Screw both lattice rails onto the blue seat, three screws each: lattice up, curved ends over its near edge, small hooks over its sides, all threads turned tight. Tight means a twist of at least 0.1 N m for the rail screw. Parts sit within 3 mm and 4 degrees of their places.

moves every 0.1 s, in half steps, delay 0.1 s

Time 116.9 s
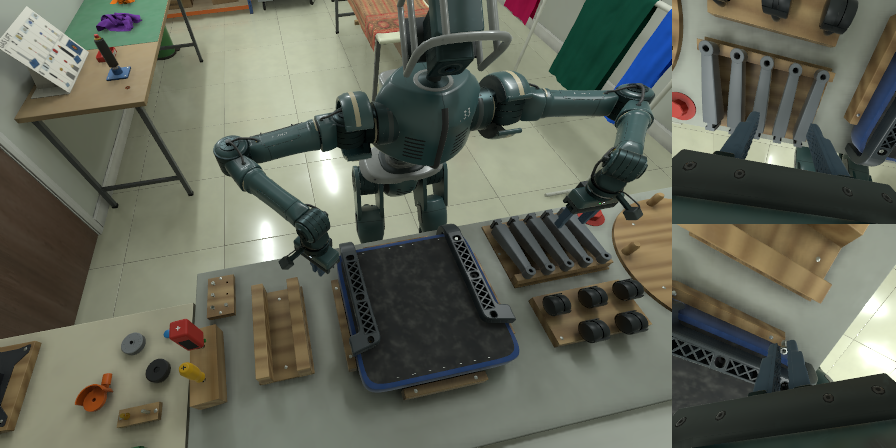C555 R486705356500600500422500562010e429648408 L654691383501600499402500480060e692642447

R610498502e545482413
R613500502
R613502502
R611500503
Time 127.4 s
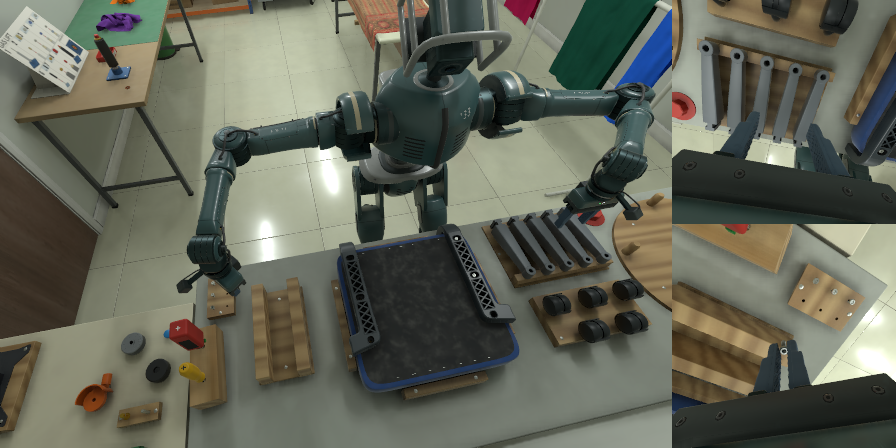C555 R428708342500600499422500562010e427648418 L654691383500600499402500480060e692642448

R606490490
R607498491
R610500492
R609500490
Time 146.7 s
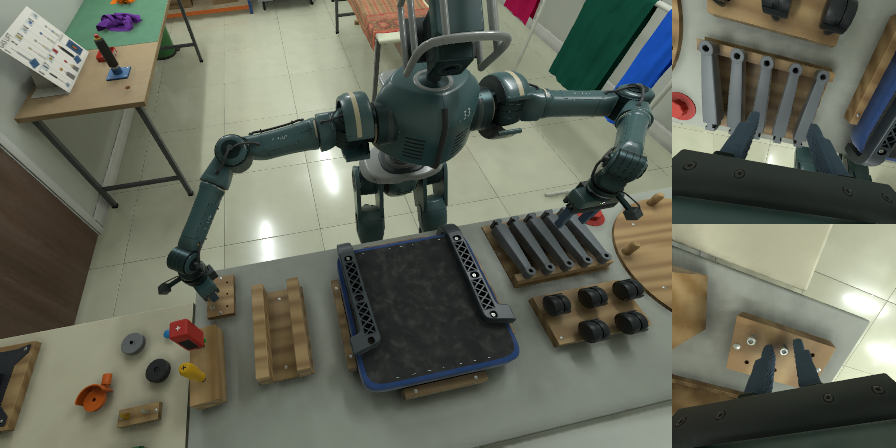C555 R399736351500600500431500572024e428651414 L654691383500600499402500480060e692643447

hold
hold
hold
hold
R500494500500500500497
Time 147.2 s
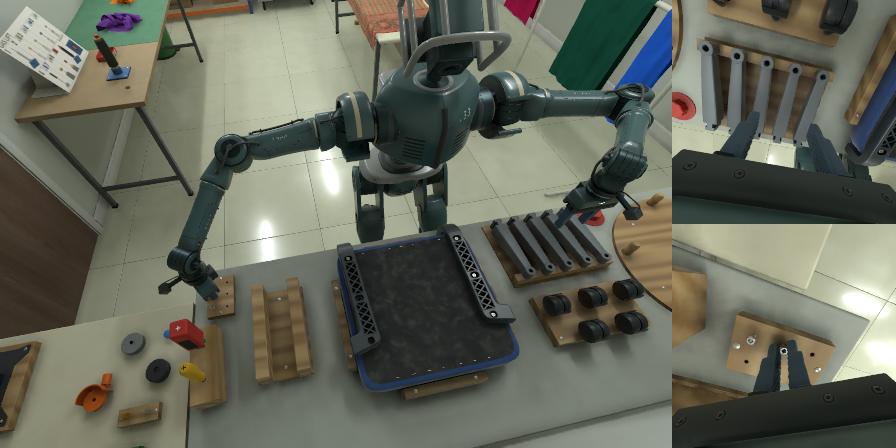C555 R399736351500600500431500572010e428651414 L654691383500600499402500480060e692643447

R500486500500500500497
R500476500500500500497
R500466500500500500497
R506448498
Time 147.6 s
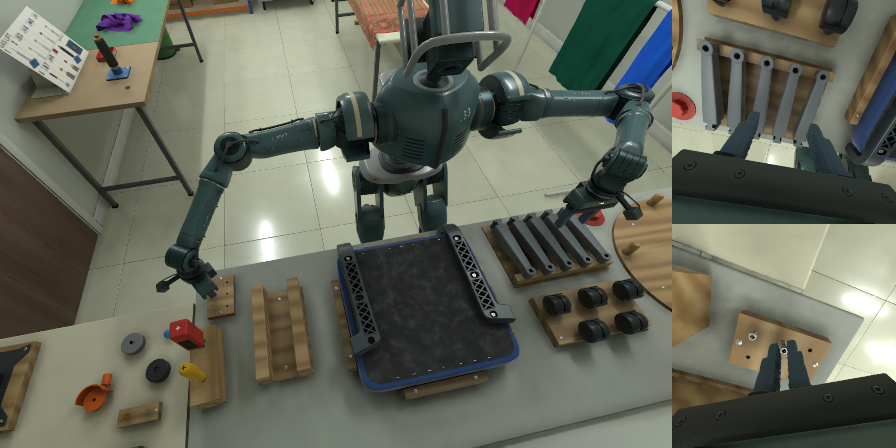C555 R399732352500600500431500572010e427650415 L654691383500600499402500480060e692643447

R513430498
R529420496500498500500
R549418496
R570428494500498500500
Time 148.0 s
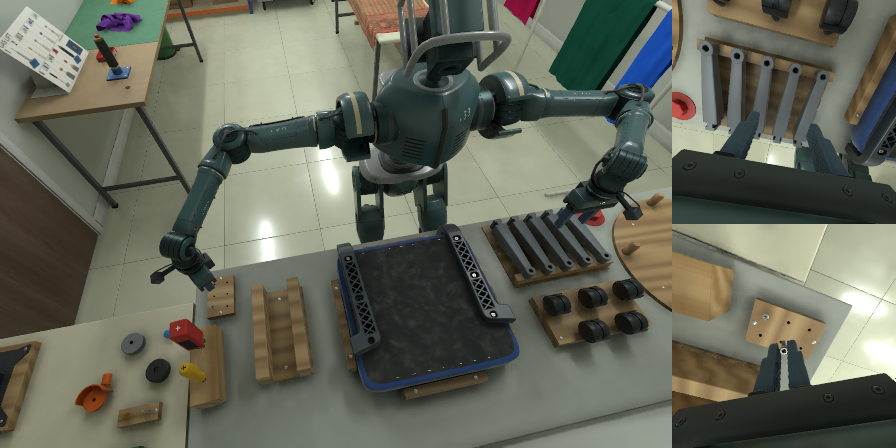C555 R404717351500600499430500572010e426648421 L654691383500600499402500480060e692643447

R586444492502496499500
R595464491502496499500
R601478489499496498500
R605488491499496498500
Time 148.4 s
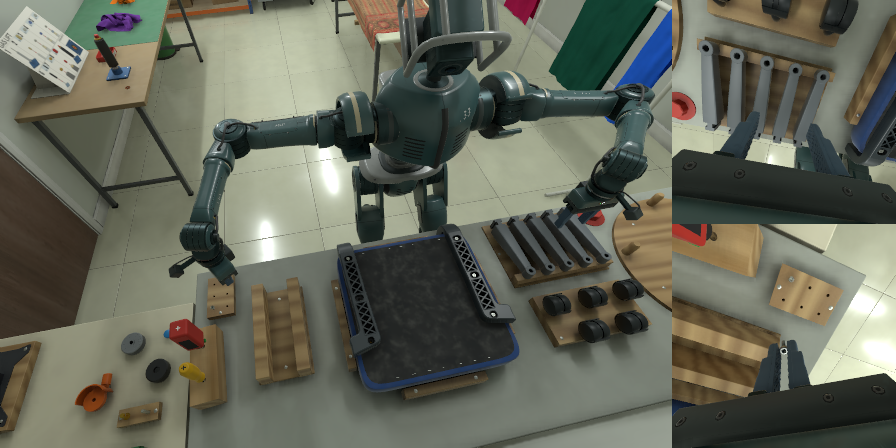C555 R423706349499600499429500570010e426647424 L654691383501600499402500480060e692643447

R606496490502496499500
R606500490502496499500
R605502491502494499500
R606502492
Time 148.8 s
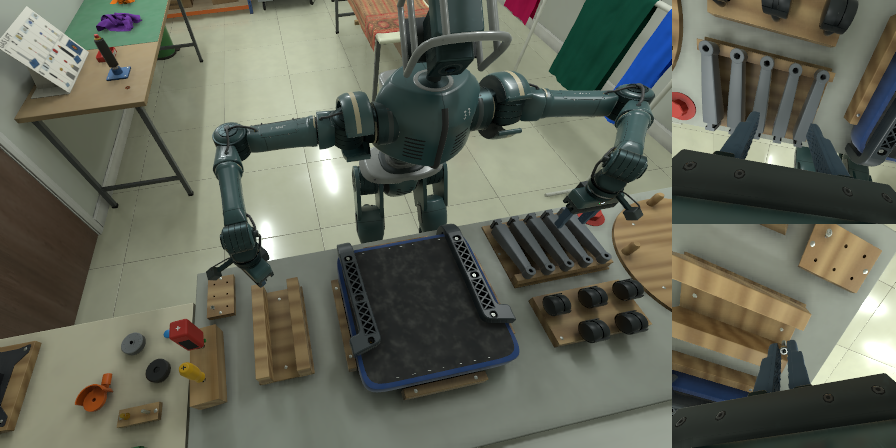C555 R446705347500600500426500568010e426647421 L654691383501600499402500480060e692643447

R606500490499496498500
R606500490499496498500
R605500491502496499500e519496441 Le498500501
R606500490502496499500e525492435 Le498500501
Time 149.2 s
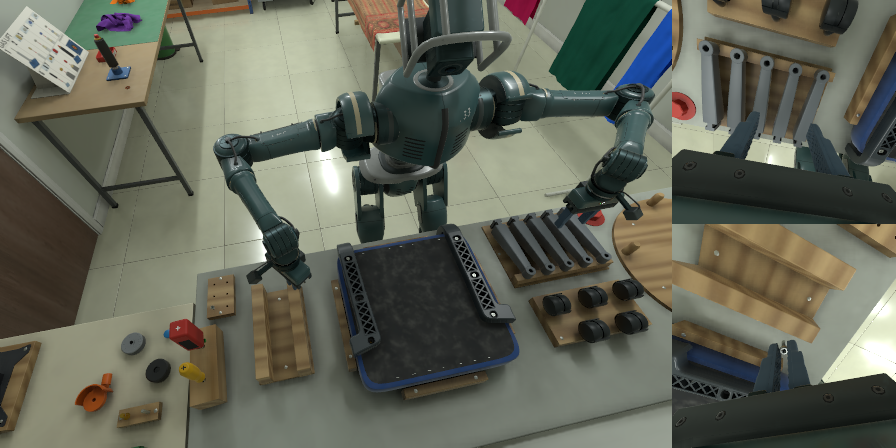C555 R469705346500600500424500565010e429648411 L654691383501600499402500480060e692643447

R605500488499496498500
R605500491500496500500
R602500490500496500500
R597502491
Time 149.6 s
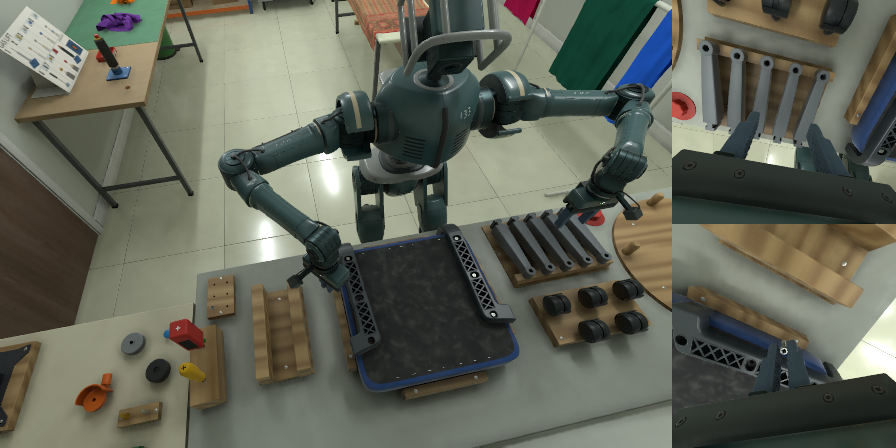C555 R492705344500600500422500563010e435648396 L654691383501600499402500480060e692643447

R589504492e542498439
R568514495e536496451
R541526495
R520530497
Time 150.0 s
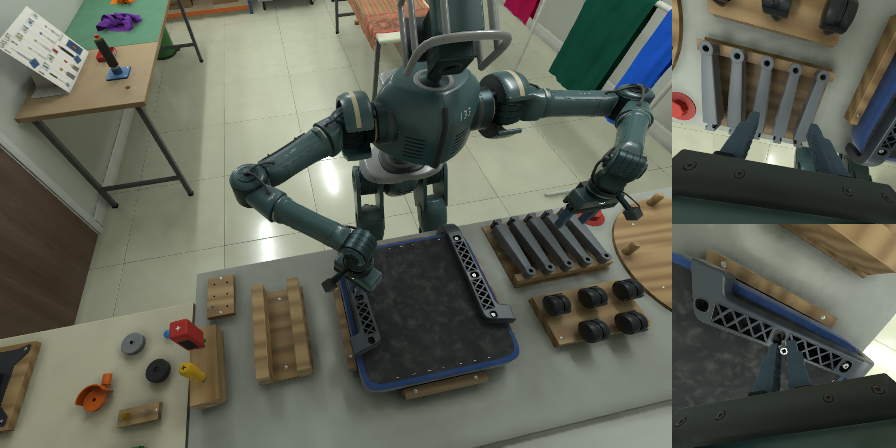C555 R509707342500600500422500563010e444648383 L654691383500600499402500480060e692643447

R507526500
R502514499
R500506500
hold
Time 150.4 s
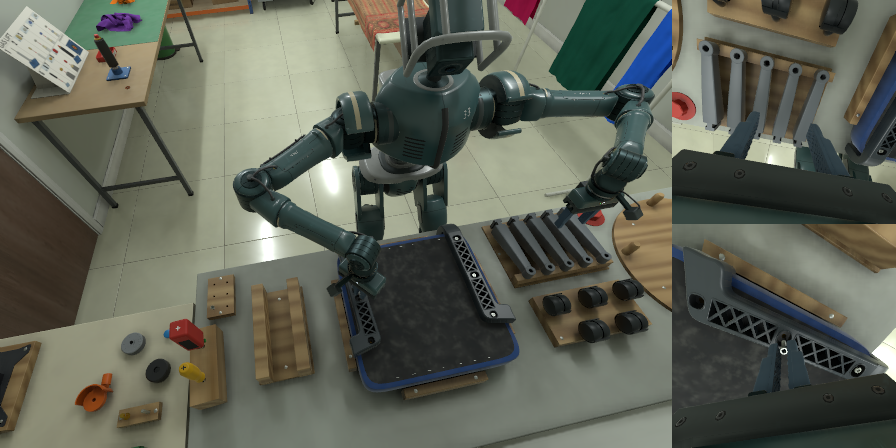C555 R510712342501600500422500563010e446649381 L654691383500600499402500480060e692643447

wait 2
R499502498
R499506498
R499508498
R499508498
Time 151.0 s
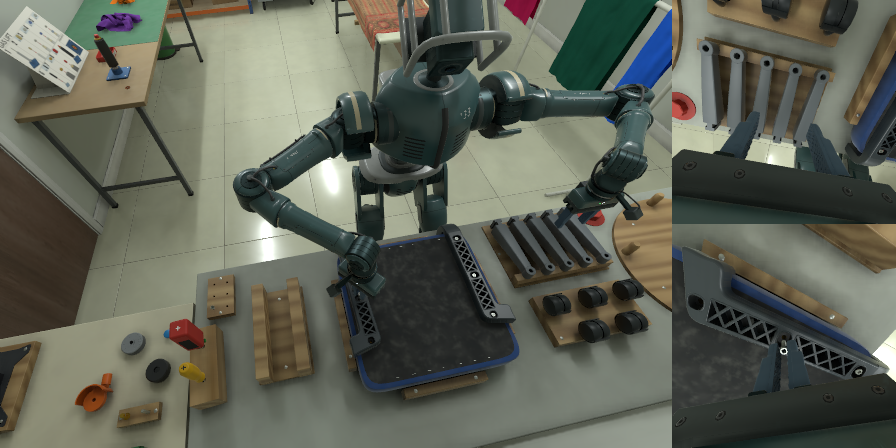C555 R510713342501600500422500563010e446650381 L654691383500600499402500480060e692643447

R500510500
R500510500
R500510500
R500510500
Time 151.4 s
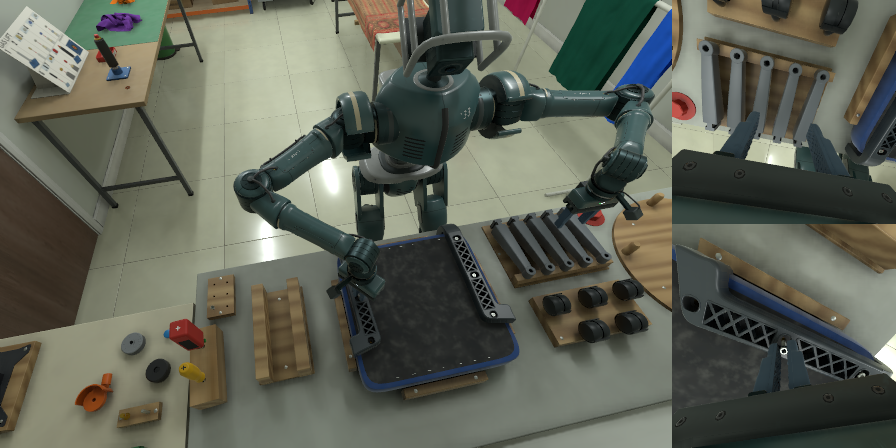C555 R510715342501600500422500563010e446650381 L654691383500600499402500480060e692643447

R500510500
R500510500
R500508500
hold
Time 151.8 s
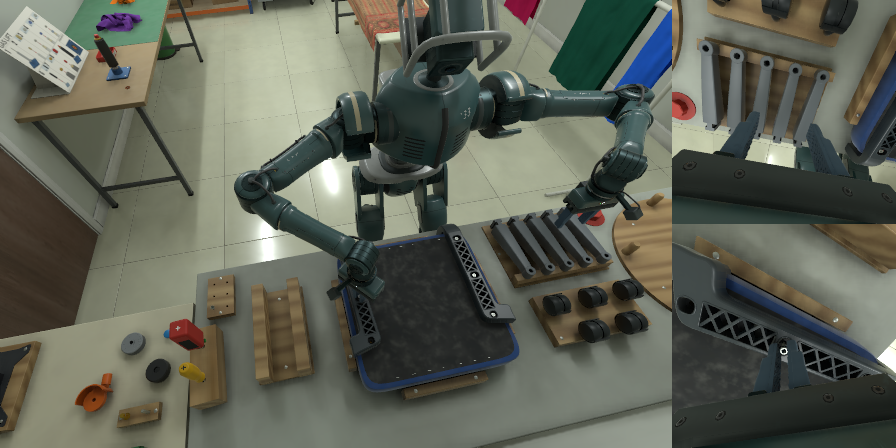C555 R510717342501600500422500563010e446651381 L654691383500600499402500480060e692643447

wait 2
R500500500500500500540
R500500500500500500540
R500500500500500500540
R500500500500500500540
R500500500500500500540
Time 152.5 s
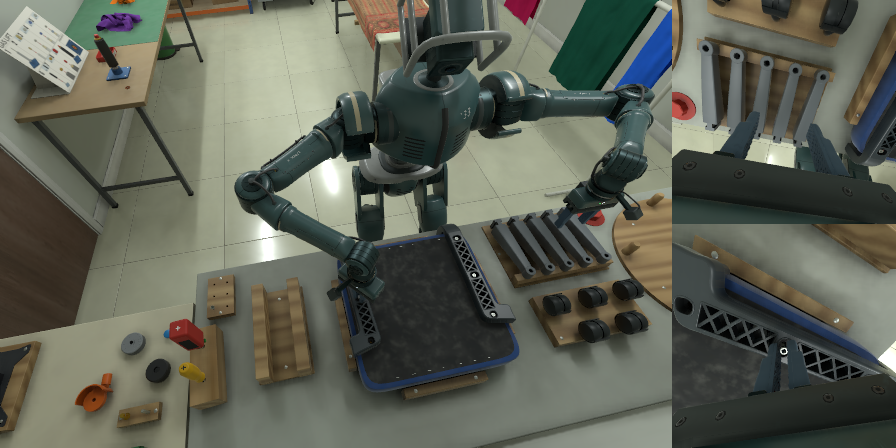C555 R510717342501600500422500563015e447651381 L654691383500600499402500480060e692643447

R500500500500500500540
R500500500500500500536
hold
hold
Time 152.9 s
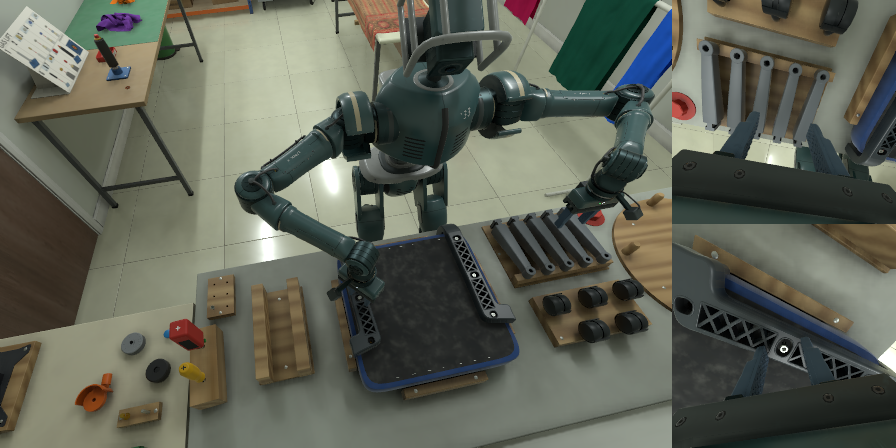C555 R510717342501600500422500563051e447651381 L654691383500600499402500480060e692643447

hold
hold
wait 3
R500494500
R500486500500498500500
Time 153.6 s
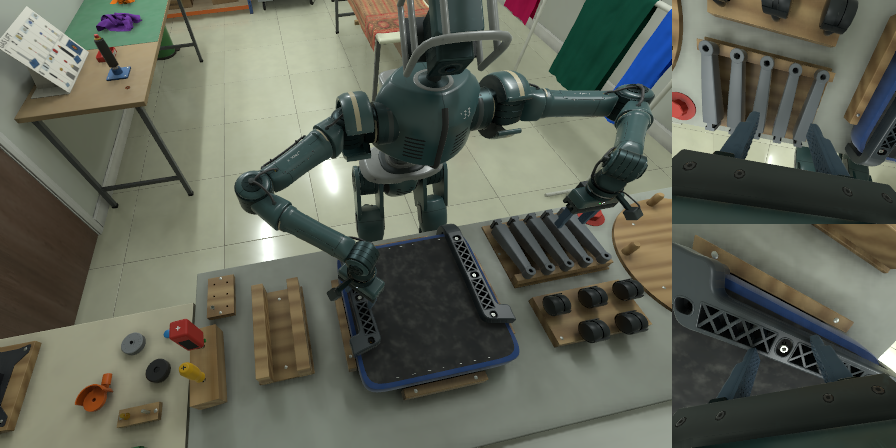C555 R510717342501600500422500563065e447651381 L654691383500600499402500480060e692643447

R498482501500492500500
R498482504500482500500
R499484508500472500500
R497488512500466500500
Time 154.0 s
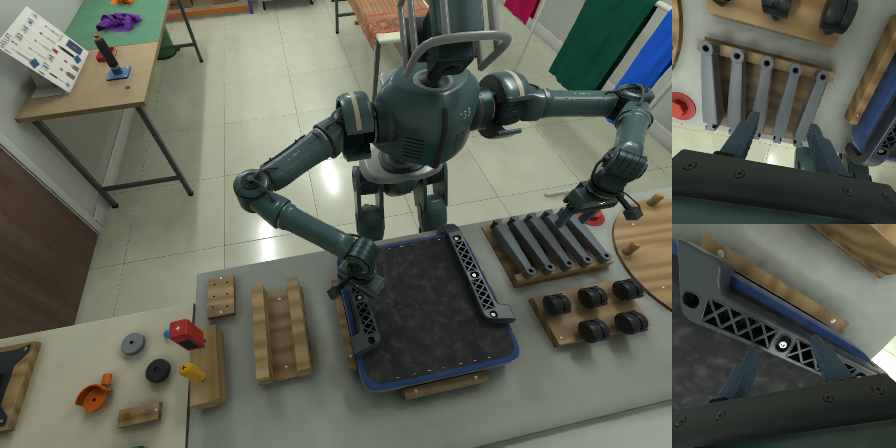C555 R510714342501600500418501557065e446650381 L654691383500600499402500480060e692643447

R496494515500464500500
R496496515500462500500
R496498515500462500500
R496500515500464500500
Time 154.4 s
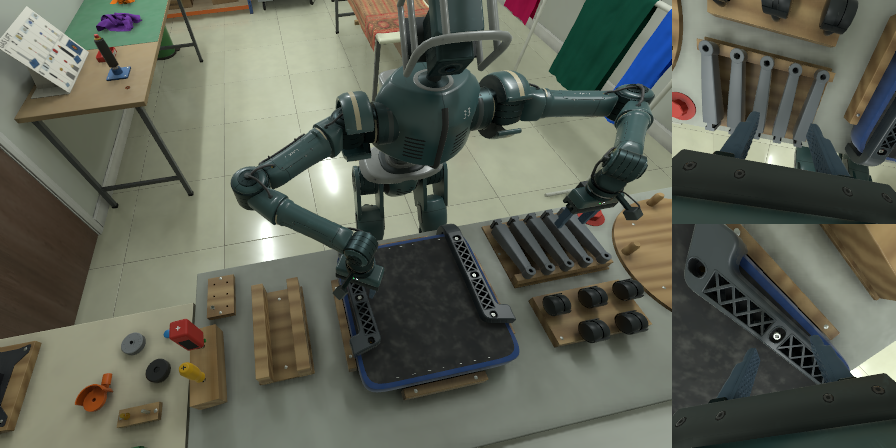C555 R509712345501600500404501530065e444650384 L654691383500600499402500480060e692643447

R496502515500464500500
R496502515500464500500
R496500518500462500500
R496500518500462500500
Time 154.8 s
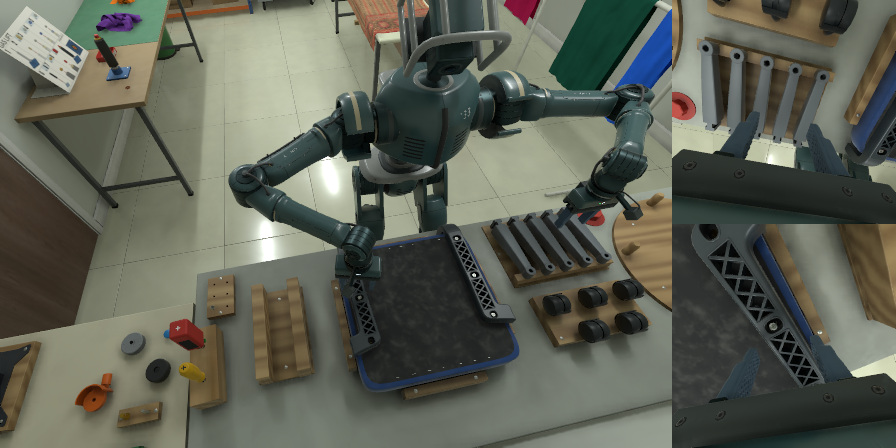C555 R508712349501600500400501502065e442650386 L654691383500600499402500480060e692643447

R496508518500468500500
R496520518500474500500
R496532515501482502500
R498542507
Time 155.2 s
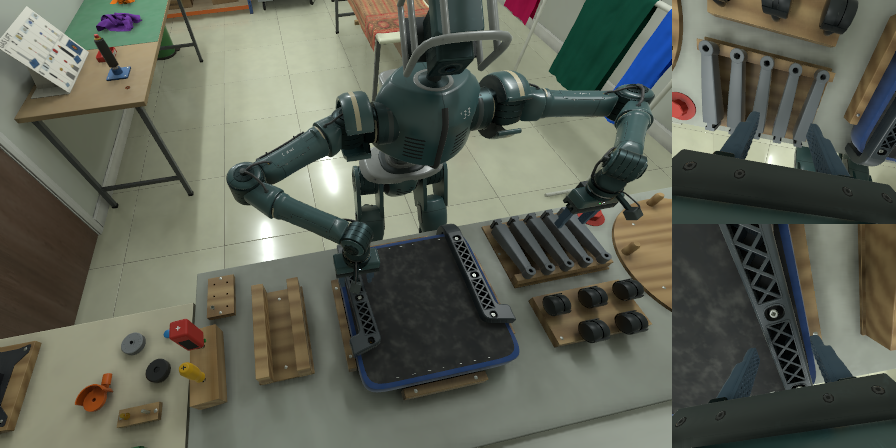C555 R507714352501600500402501481065e441651387 L654691383500600499402500480060e692643447

R500542503e502504496
R500530500 Le499496498
R499514498
R500506500
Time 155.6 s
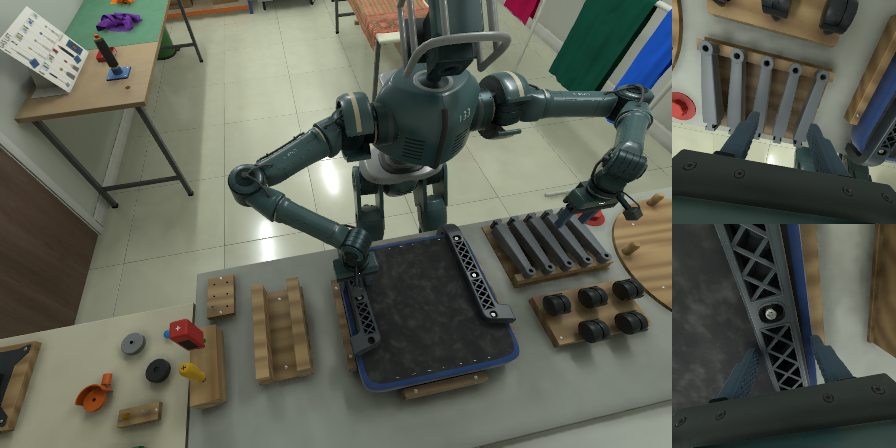C555 R507722353501600500403501478065e441652387 L654691383500600499402500480060e692643447

hold
hold
hold
R500498500500500500460
R500500500500500500460
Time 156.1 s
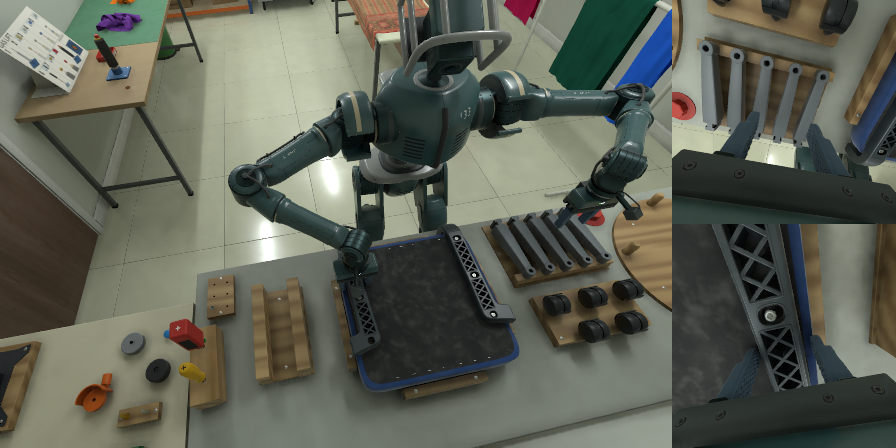C555 R507723353501600500402501478065e441652387 L654691383500600499402500480060e692642447

R500500500500500500460
R500500500500500500460
R500500500500500500490
R500500500500500500490
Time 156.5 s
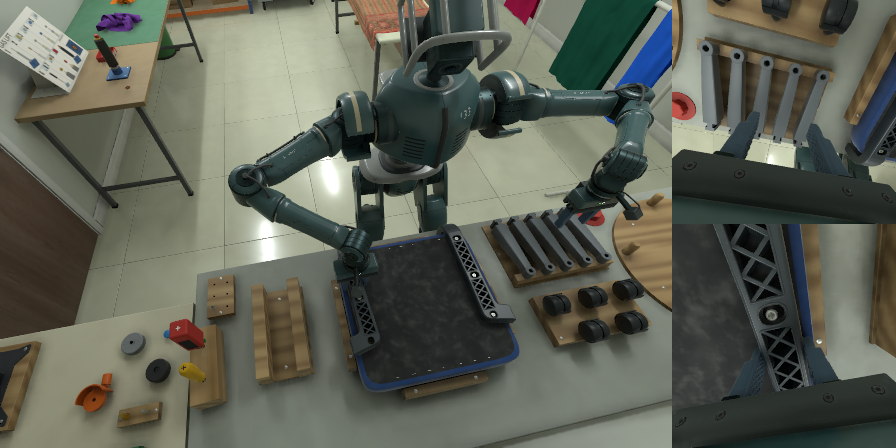C555 R507723353501600500403501478046e441652387 L654691383500600499402500480060e692642448

R500498500500500500490
R500494500
R503490500
R504488502500502500500
R504494502500504500500
R504502502
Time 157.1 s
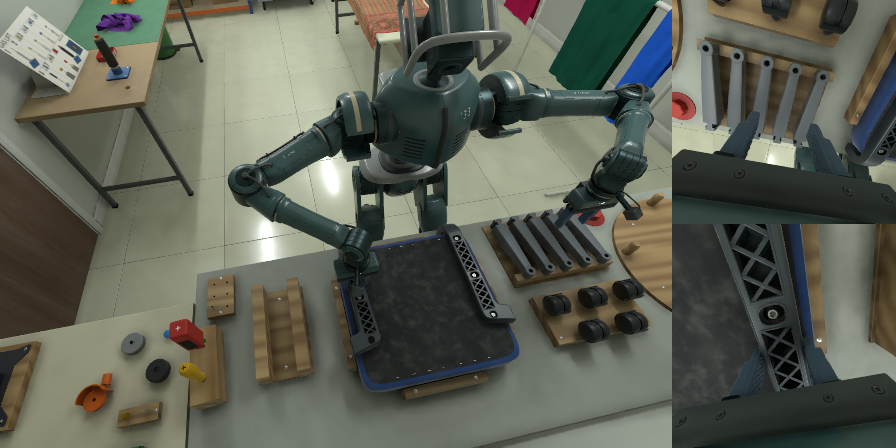C555 R508722354501600500402501478046e441651387 L654691383500600499402500480060e692642448

R502506503500502500500
R501506502
R500504500
hold
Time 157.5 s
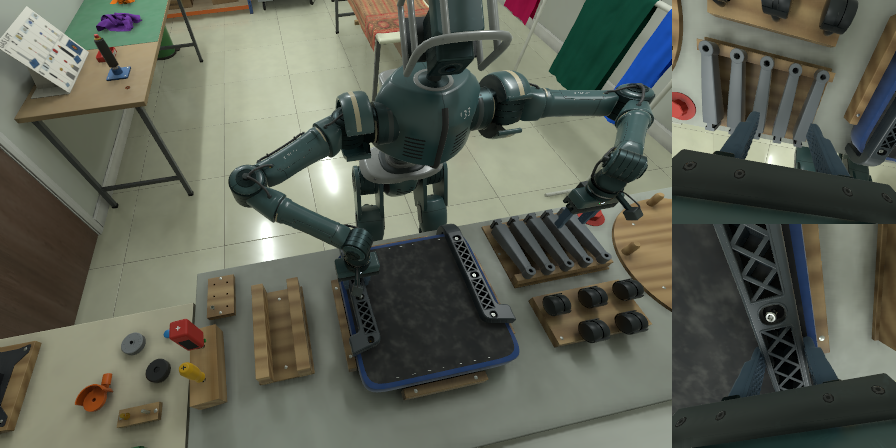C555 R508723354501600500402501480046e442652386 L654691383500600499402500480060e692642447

hold
R500492500
R500484500
R500480500
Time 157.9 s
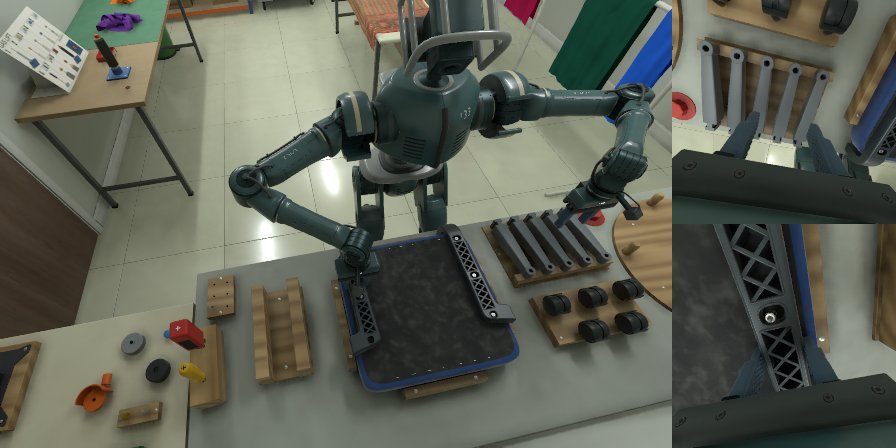C555 R508723354501600500402501480046e442652386 L654691383500600499402500480060e692642447

R500484500
R500494500
R500504500
R500510500
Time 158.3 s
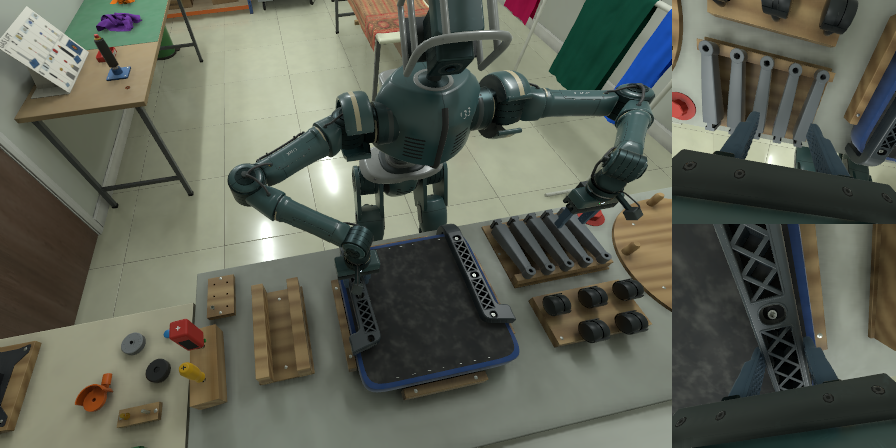C555 R508720354501600500402501480046e441651387 L654691383500600499402500480060e692642447

R500510500
R500510500
R500510500
hold
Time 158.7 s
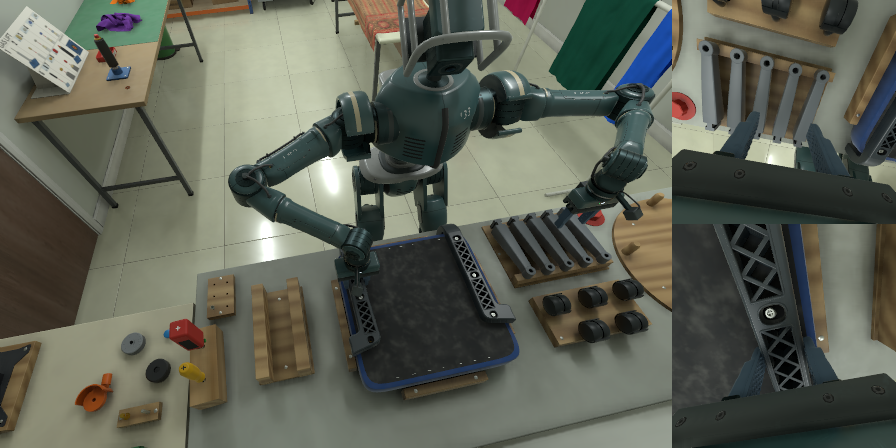C555 R508723354501600500402501480046e442652386 L654691383500600499402500480060e692642447

hold
R500500500
R502498499
R504498499
hold
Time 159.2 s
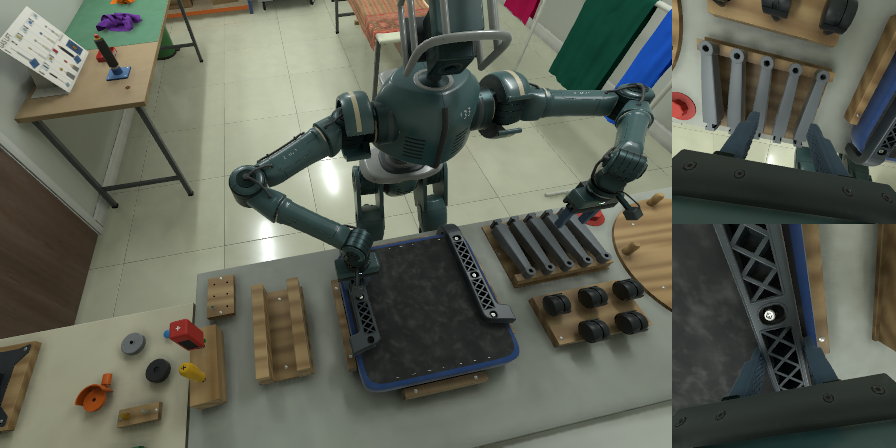C555 R508723354501600500402501480046e442652386 L654691383500600499402500480060e692642447

hold
hold
R498498501
hold
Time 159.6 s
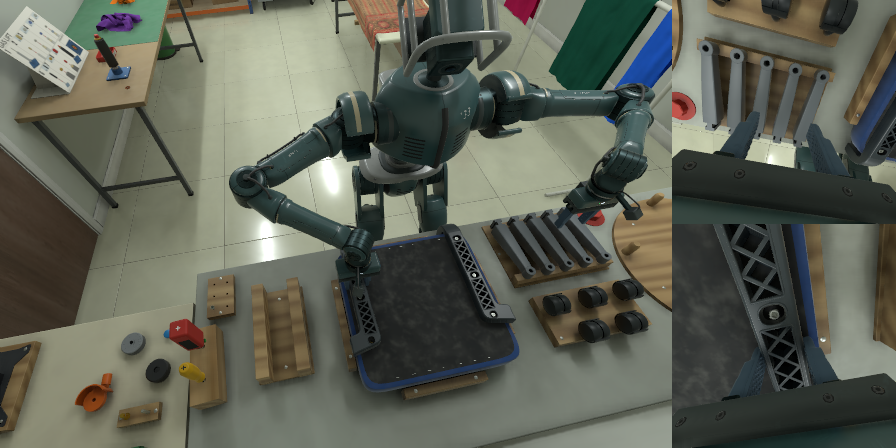C555 R508723354501600500402501480046e442652386 L654691383500600499402500480060e692642447

R498500501
R498500501500502500500
hold
hold
R500500500
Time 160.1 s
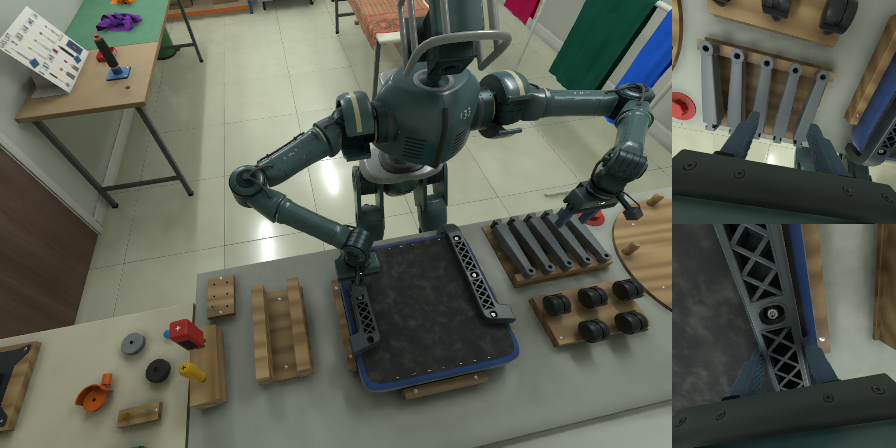C555 R508723354501600500402501481046e442652386 L654691383500600499402500480060e692642447

hold
R500502500500500500514
hold
hold
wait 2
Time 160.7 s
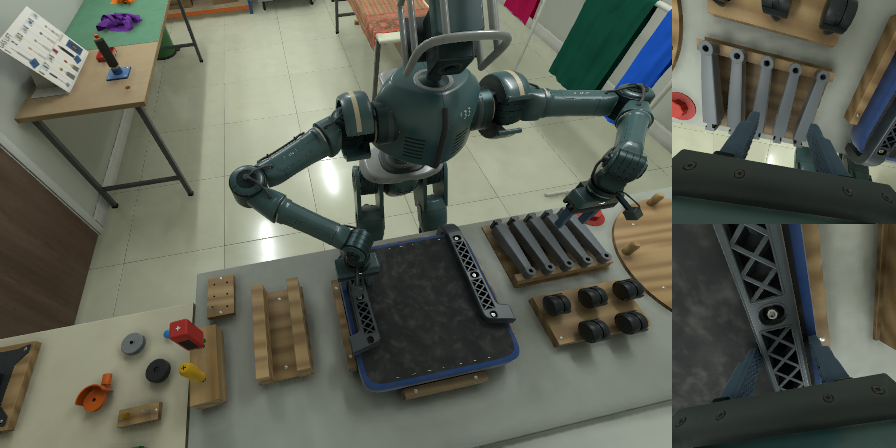C555 R508723354501600500402501481060e442652386 L654691383500600499402500480060e692642447

hold
R500488500
R498474501
R492452499
R480436497
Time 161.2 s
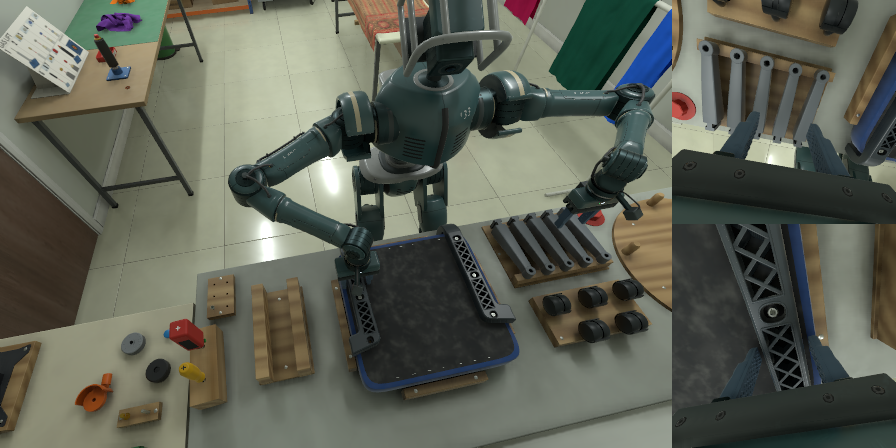C555 R508720354501600500402501481060e441651387 L654691383500600499402500480060e692642447

R445446493500504500500
R410470491500510500500
R390488488500518500500
R390498488500524500500
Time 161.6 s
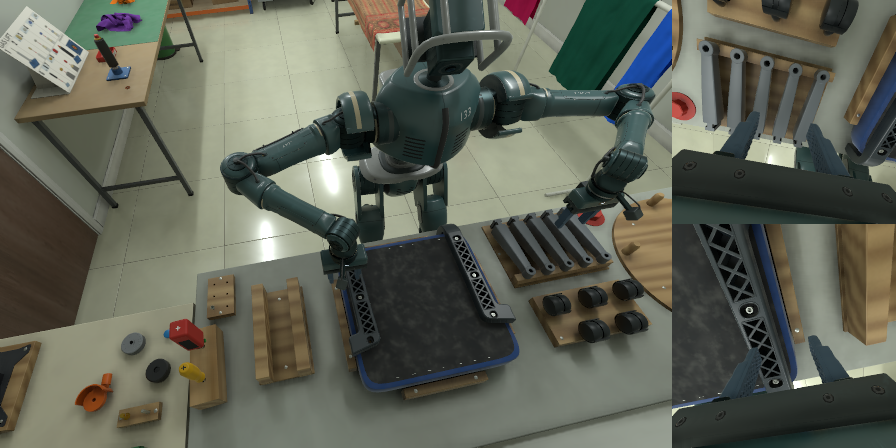C555 R496710353501600500401501484060e435648396 L654691383500600499402500480060e692642447

R390502488500532500500
R390502488500536500500
R395502488501536502500
R397504488501538502500
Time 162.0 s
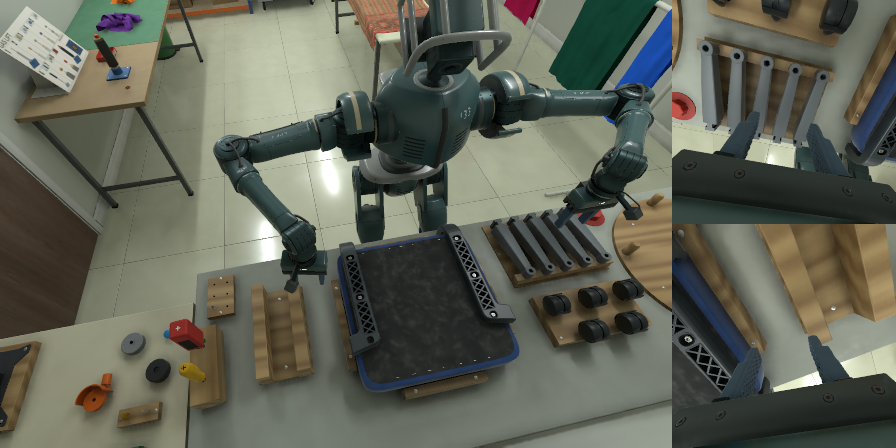C555 R473710350501600500400501507060e429648411 L654691383500600499402500480060e692642448

R400504489500538500500
R403502489500538500500
R403502489498538501500
R401502490500538503500
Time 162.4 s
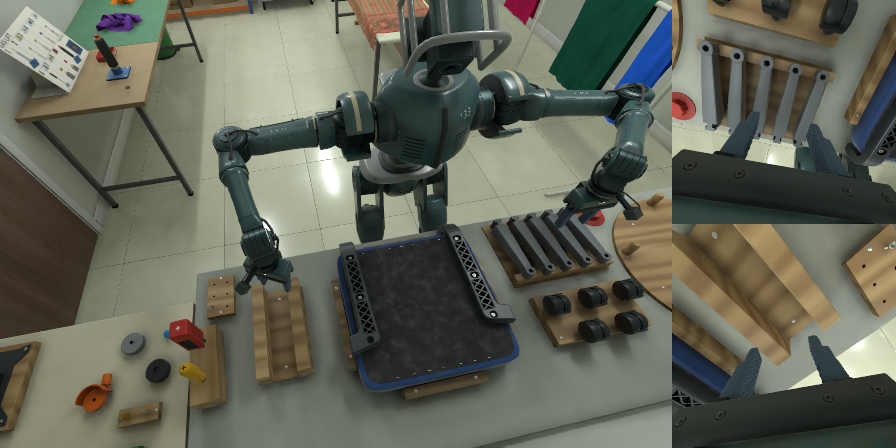C555 R450710347501600500406501535060e427648418 L654691383500600499402500480060e692642448

R397502491501536502500
R395502488500536500500
R391504486498534501500
R392508487498530501500
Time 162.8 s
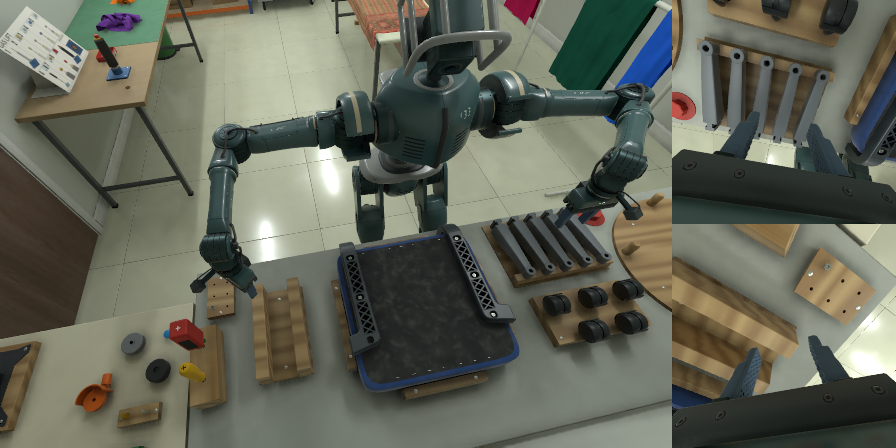C555 R428711345501600500420501559060e427647419 L654691383500600499402500480060e692642448

R400524489500522500500
R411546490501514502500
R438564493500506503500
R465568496
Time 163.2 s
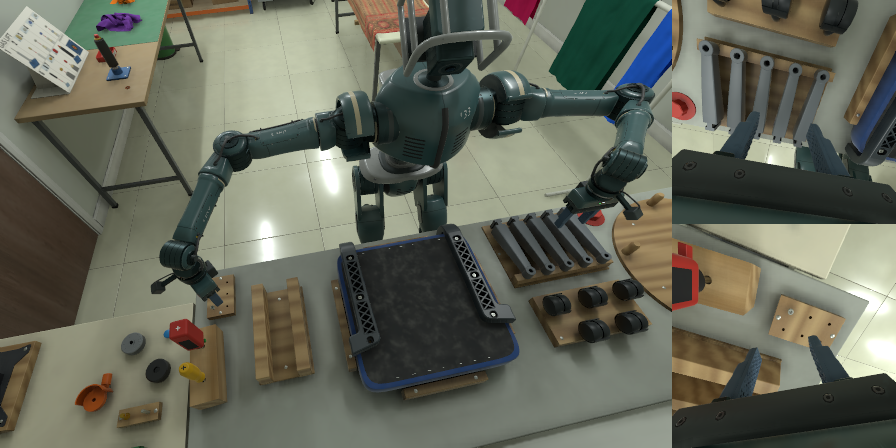C555 R404718342501600500432501573060e429649411 L654691383500600499402500480060e692642448

R483560497
R493546498
R499532498
R502522499
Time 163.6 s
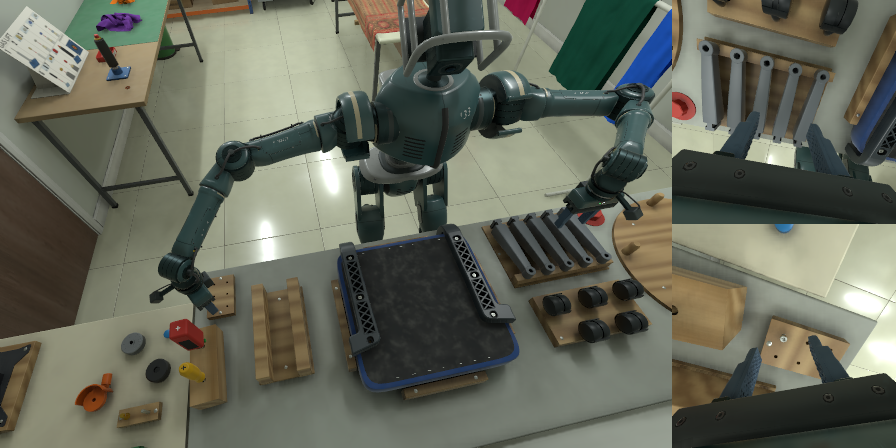C555 R401729342500600500432501573060e430652407 L654691383500600499402500480060e692642448

hold
Re499494496
R500500500
hold
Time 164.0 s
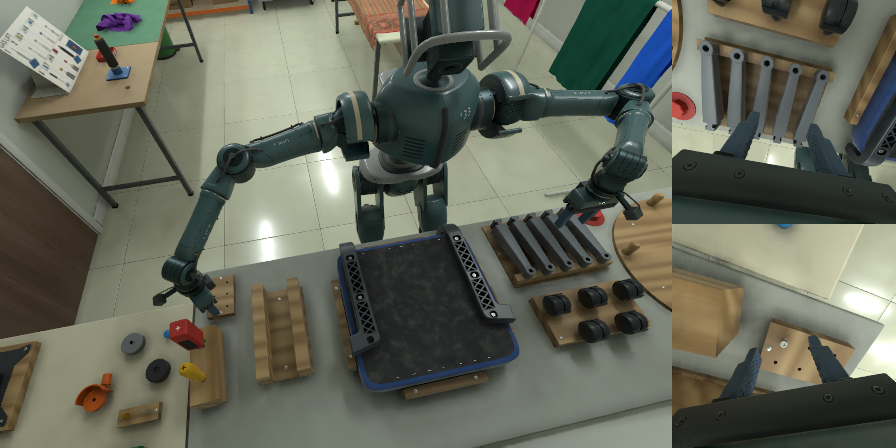C555 R401732342500600499432501573060e430651406 L654690383500600499402500480060e692642447

hold
R500506500500500500464
R500510500
R500514500
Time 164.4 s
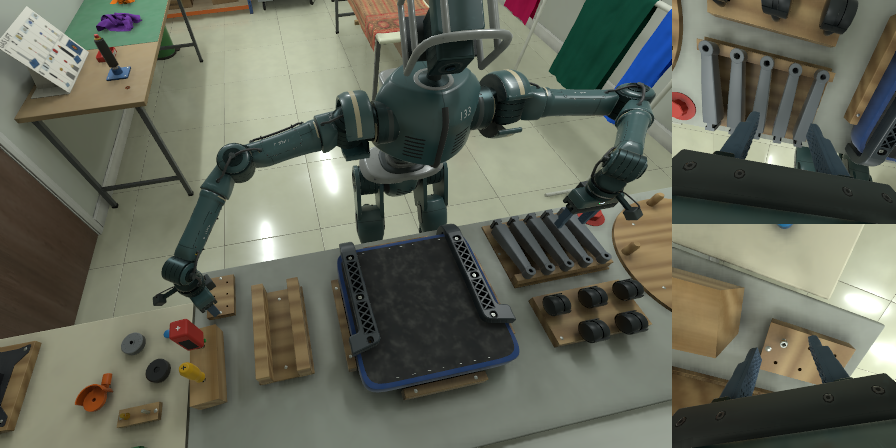C555 R401733342500600499432501573054e431652406 L654691383500600499402500480060e692642448

R501516502
R501514502
R500512500
hold
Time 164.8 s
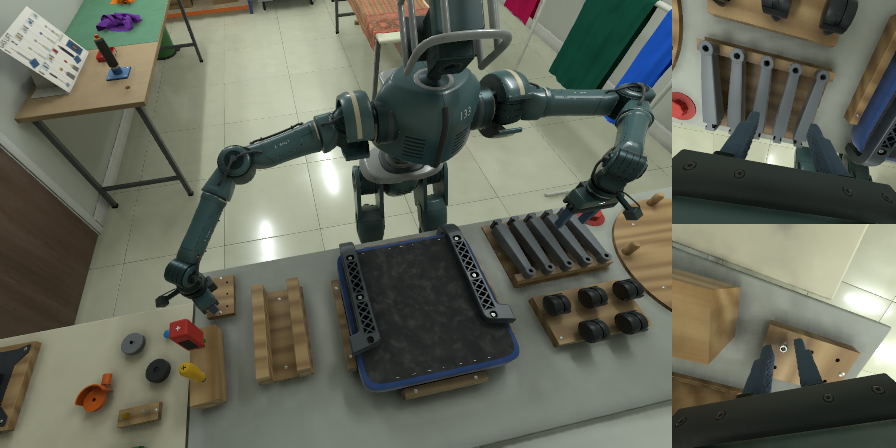C555 R401735342500600499432501573024e431653405 L654691383500600499402500480060e692642448

hold
hold
R500500500500500500484
hold
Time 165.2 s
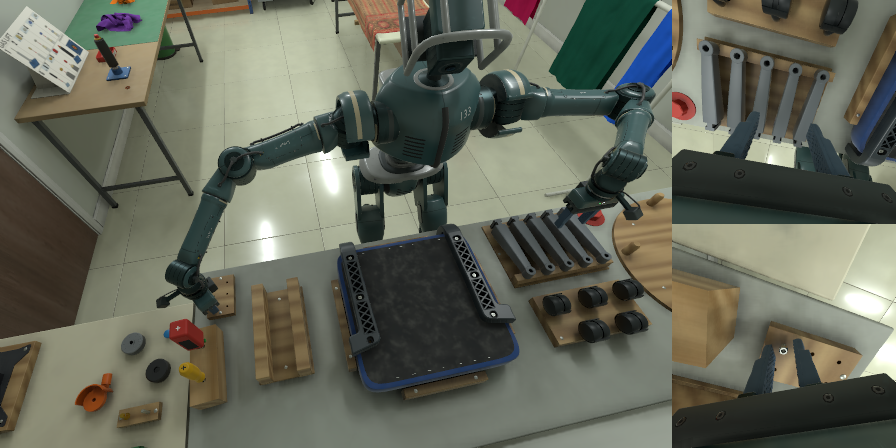C555 R401736342500600499432501573024e431653405 L654691383500600499402500480060e692642448

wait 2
R500500500500500500497
hold
R500494500500500500497
R500486500500500500497
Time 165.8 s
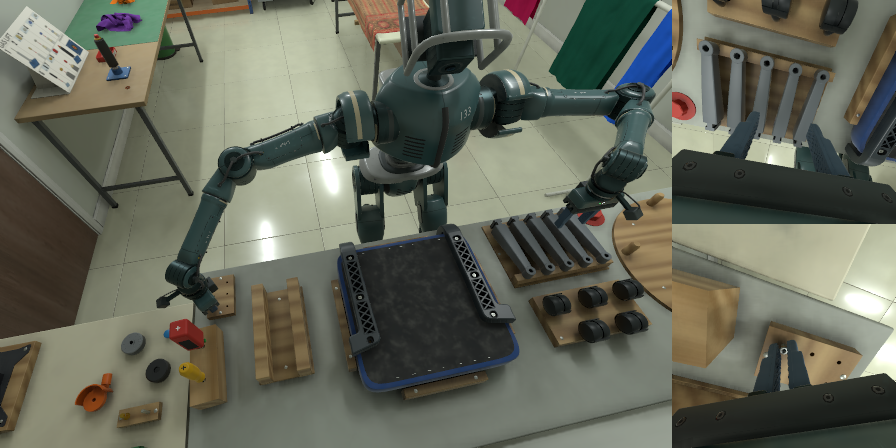C555 R401736342500600499432500573010e431653405 L654691383500600499402500480060e692642448

R500474500
R501462502
R507444500
R516424495
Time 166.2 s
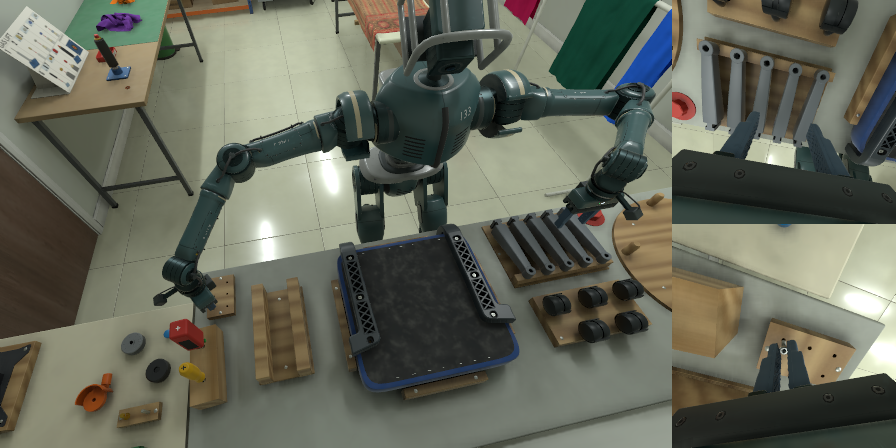C555 R401731342500600499432501573010e430651407 L654691383500600499402500480060e692642448

R535414490
R557418486502498499500
R576432482
R590450477500498500500
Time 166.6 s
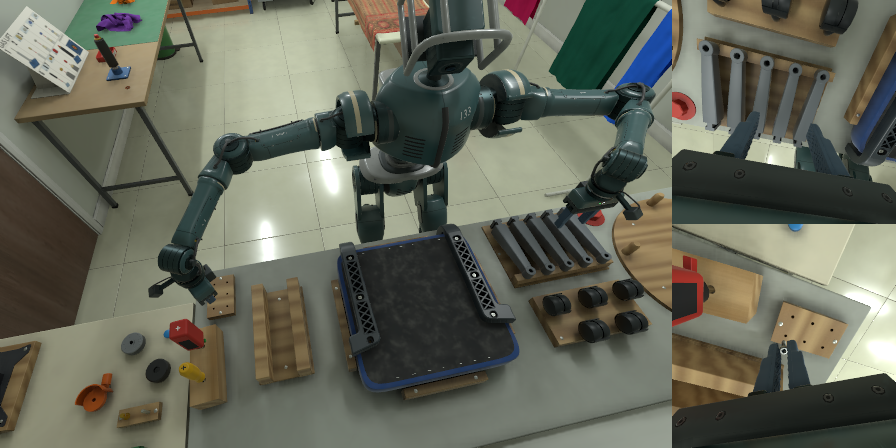C555 R411712339500600499431501572010e428648412 L654691383501600499402500480060e692642448

R599468473500496500500
R603482472502494499500
R606492472502494499500
R607498474
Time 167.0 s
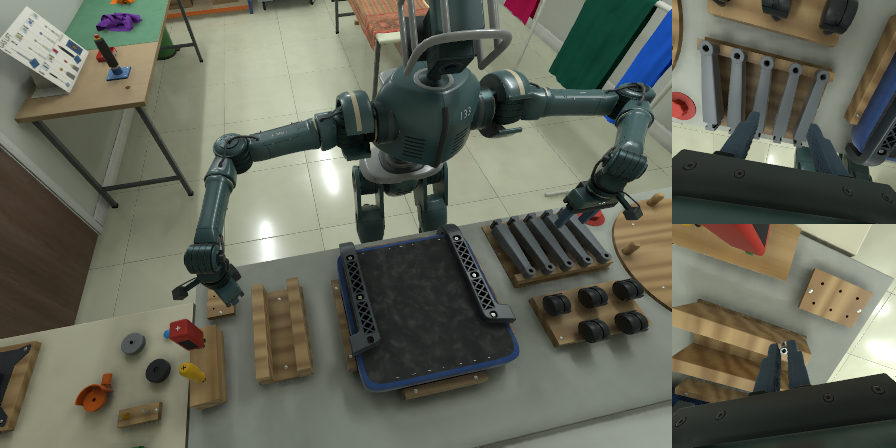C555 R432705334500600500429500570010e430648408 L654691383501600499402500480060e692642447

R606500472499496498500e516496461 Le498500501
R606500472499494498500e519492454 Le498500501
R608500471500494500500
R607500474500496500500
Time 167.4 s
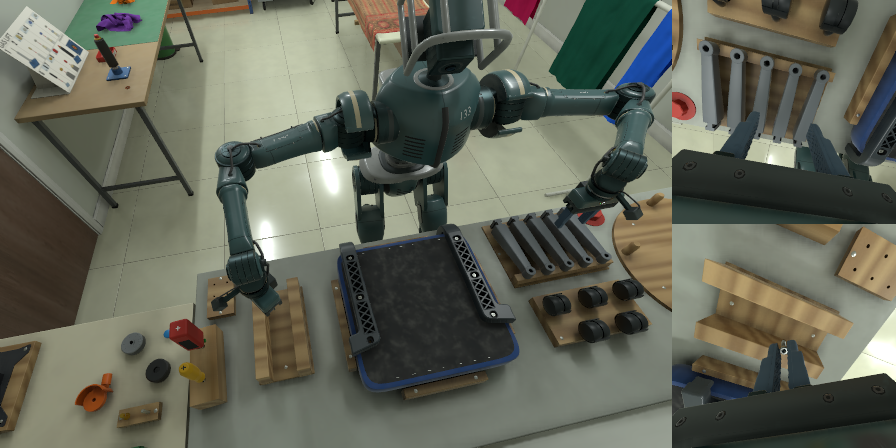C555 R453705329500600500427501568010e432647401 L654691383501600499402500480060e692642448

R604500474502496499500
R604500474502494499500
R607500474
R606500472499496498500
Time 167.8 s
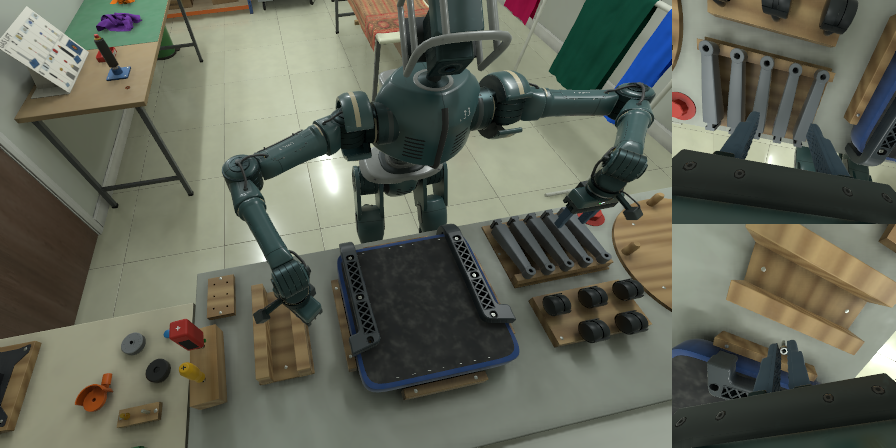C555 R476705323500600501424500565010e440647388 L654691383501600499402500480060e692642448

R606500472499496498500
R606500472e562494442
R600502474500498500500
R590502477
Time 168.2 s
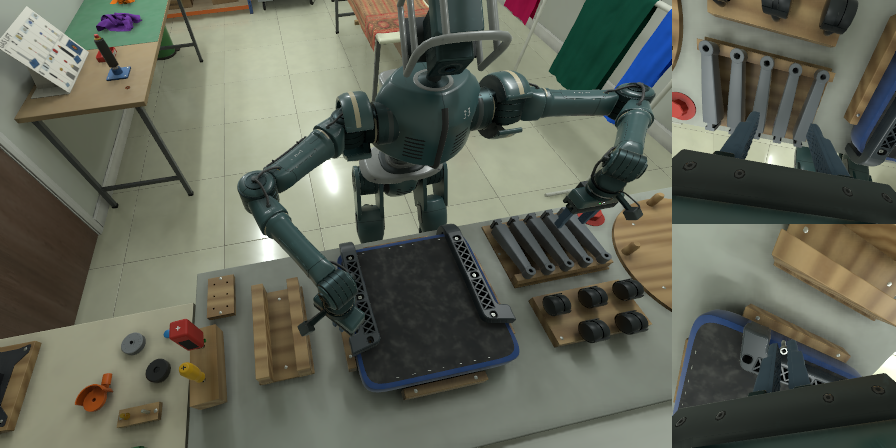C555 R502705317501600501423500563010e456646372 L654691383501600499402500480060e692642448

R569512482
R543526488
R522532494
R509526499
